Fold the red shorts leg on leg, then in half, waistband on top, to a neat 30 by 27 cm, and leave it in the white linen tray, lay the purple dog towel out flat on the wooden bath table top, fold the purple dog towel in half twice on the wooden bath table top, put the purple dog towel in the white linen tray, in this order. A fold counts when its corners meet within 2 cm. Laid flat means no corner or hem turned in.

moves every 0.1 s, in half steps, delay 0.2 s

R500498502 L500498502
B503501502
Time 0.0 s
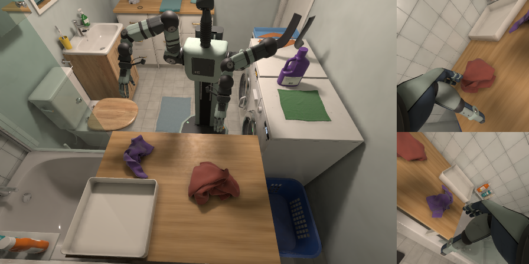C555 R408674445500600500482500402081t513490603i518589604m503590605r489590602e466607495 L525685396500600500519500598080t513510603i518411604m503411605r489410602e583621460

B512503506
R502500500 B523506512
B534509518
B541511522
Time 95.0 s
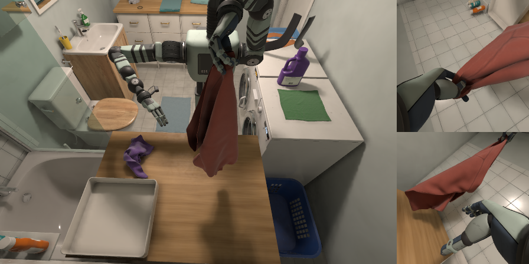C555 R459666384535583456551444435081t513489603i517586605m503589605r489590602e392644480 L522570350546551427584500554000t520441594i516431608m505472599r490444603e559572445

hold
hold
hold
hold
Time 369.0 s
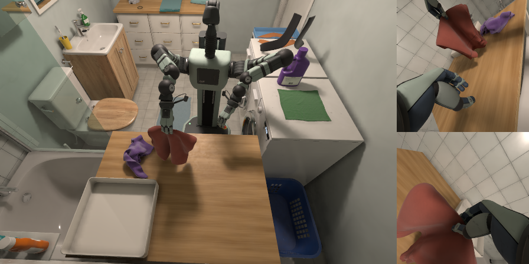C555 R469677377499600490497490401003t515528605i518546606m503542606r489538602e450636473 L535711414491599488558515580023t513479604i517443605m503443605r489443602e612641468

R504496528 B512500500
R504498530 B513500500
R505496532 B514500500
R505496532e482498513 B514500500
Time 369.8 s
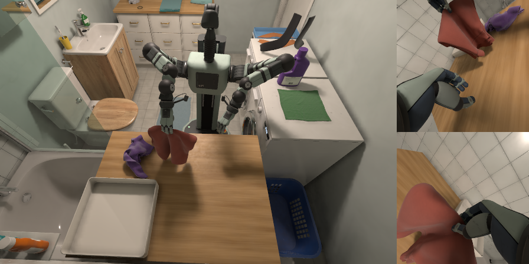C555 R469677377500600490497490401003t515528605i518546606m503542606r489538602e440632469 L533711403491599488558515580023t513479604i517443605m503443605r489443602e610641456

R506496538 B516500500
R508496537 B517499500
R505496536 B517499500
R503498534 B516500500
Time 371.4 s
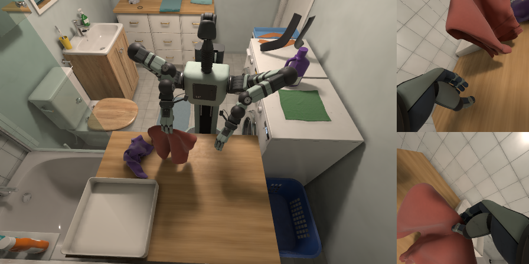C555 R469677378500599490497490401003t515528605i518546606m503542606r489538602e426627459 L528711377491599488558515580023t513479604i517443605m503443605r489443602e606641431

R502496516 B507500500
R502498514 B505500500
R502498512 B504500500
Re497504494
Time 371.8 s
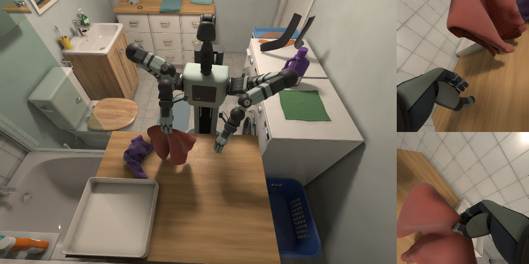C555 R469677378500599490497490401003t515528605i518546606m503542606r489538602e425627458 L528711373491599488558515580023t513479604i517443605m503443605r489443602e605641428

R501496506 B501500500
R498498498
R494498499500502500500 B500500502
R492498503 B500500506
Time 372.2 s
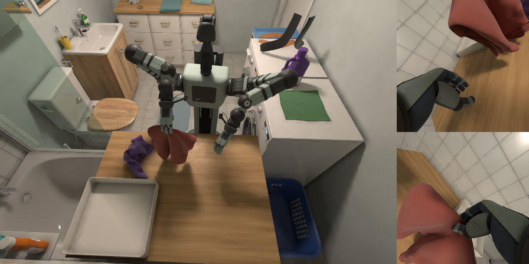C555 R469677378500600490497490401003t515528605i518546606m503542606r489538602e424628457 L527711373491599488559515580023t513479604i517443605m503443605r489443602e605641427

R489496508500504500500 B500500509
R483496509500506500500 B500500510
R479498511498506500500 B500500512
R475498513498506500500 B500500515
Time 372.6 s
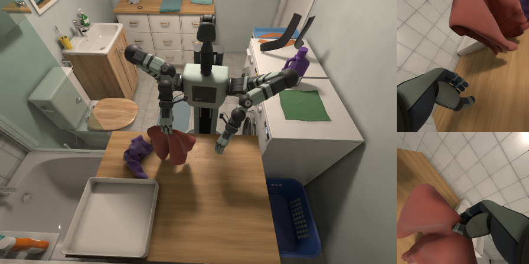C555 R469677377500600490496490401003t515528605i518546606m503542606r489538602e424628456 L530711373491599488557515581023t513479604i517443605m503443605r489443602e607641429

R474498515500506500500 B500500517
R471496515500508502500 B500500519
R467496517500508502500 B500500520
R467496517500508500500 B500500521
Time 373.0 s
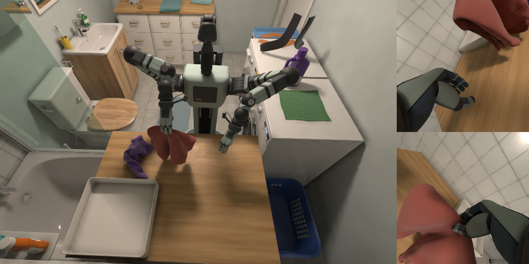C555 R468677377500600490496490401003t515528605i518546606m503542606r489538602e423628454 L535711374492599488553515583023t513479604i517443605m503443605r489443602e610641434

R465498518500510500500 B500500522
R465498520500510500500 B500500523
R464498519500510500500 B500500523
R464496518500510500500 B500500523
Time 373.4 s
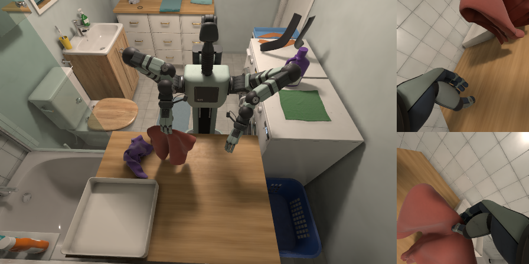C555 R468677377499600490496490401003t515528605i518546606m503542606r489538602e421630452 L543711375493599487547515587023t513479604i517443605m503443605r489443602e613641440

R466496518500508500500 B500500522
R468498517500508500500 B500500521
R469498517498508502500 B500500520
R471498514498508502500 B500500519
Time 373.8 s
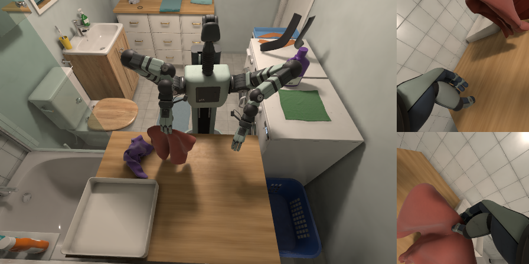C555 R468677377500600490496490401003t515528605i518546606m503542606r489538602e420631450 L551711378493599487541515590023t513479604i517443605m503443605r489443602e617641447

R473496514500508500500 B500500518
R477498512500506500500 B500500516
R479498512500506500500 B500500513
R483496510 B500500511
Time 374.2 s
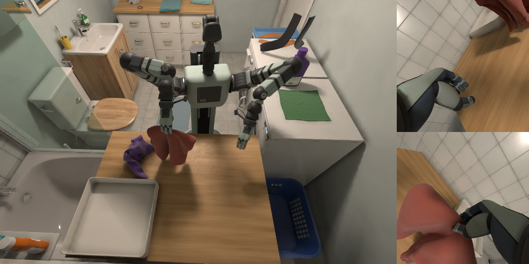C555 R468677377499599490496490401003t515528605i518546606m503542606r489538602e419633447 L557711380494599486536515592023t513479604i517443605m503443605r489443602e619641453

R487496508500504500500e492508497 B500500509
R491498507e495506495 B500500506
hold
hold
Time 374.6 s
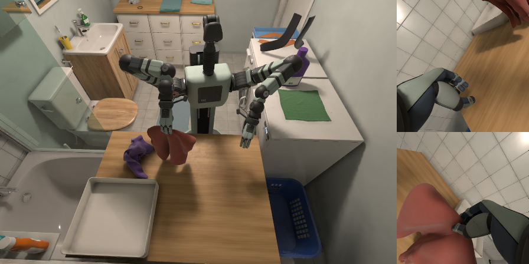C555 R469677377500600490496490401003t515528605i518546606m503542606r489538602e418634445 L561711382495599486533515593023t513479604i517443605m503443605r489443602e620641456

hold
hold
hold
hold
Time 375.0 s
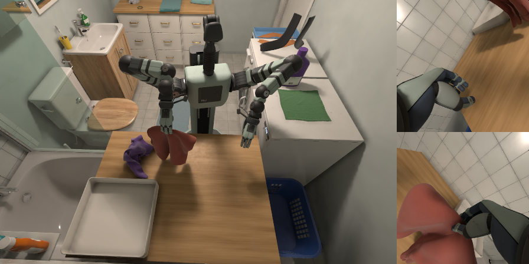C555 R468677377500600490496490401003t515528605i518546606m503542606r489538602e418634445 L561711382495599486533515593023t513479604i517443605m503443605r489443602e620641456

hold
hold
hold
hold
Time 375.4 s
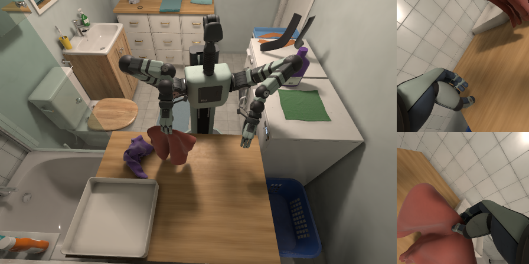C555 R468677377499600490496490401003t515528605i518546606m503542606r489538602e418634445 L561711382495599486533515593023t513479604i517443605m503443605r489443602e620641456

hold
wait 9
R496494497498500500500
R491490491496500499500
R484484482494500501500
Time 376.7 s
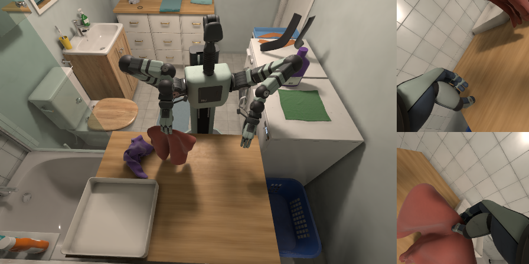C555 R468677377499600490496490401003t515528605i518546606m503542606r489538602e418634445 L561711382495599486533515593023t513479604i517443605m503443605r489443602e620641456

R477480475492500501500
R474480472490500501500
R468478469488500500500
R466478471488500500500
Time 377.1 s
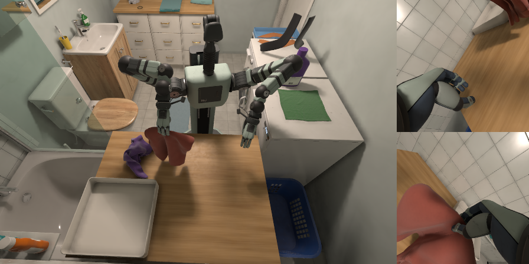C555 R464674372499599485497485401003t515528605i518546606m503542606r489538602e416636445 L561711382495599486533515593023t513479604i517443605m503443605r489443602e620641456

R466480473488500500500
R463482476488500500500
R460484480488500500500e476526499
R458484484488500500500e474532496
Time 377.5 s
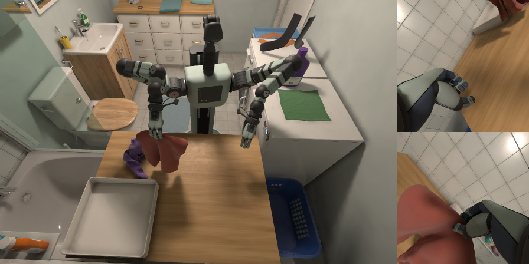C555 R457670364499597477497477403003t515528605i518546606m503542606r489538602e412640445 L561711382495599486533515593023t513479604i517443605m503443605r489443602e620641456

R456484486488500502500e474532498
R453486487488502502500e473534502
R453486489488502500500e473536502
R451486491488500500500
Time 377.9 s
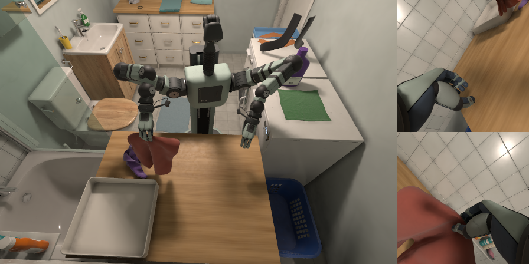C555 R447667360499595468497468405003t515528605i518546606m503542606r489538602e406647445 L561711382495599486533515593023t513479604i517443605m503443605r489443602e620641456

R451490491488500500500
R451492489488500500500
R451492487490500501500e480542497
R453494487494500501500e485540492
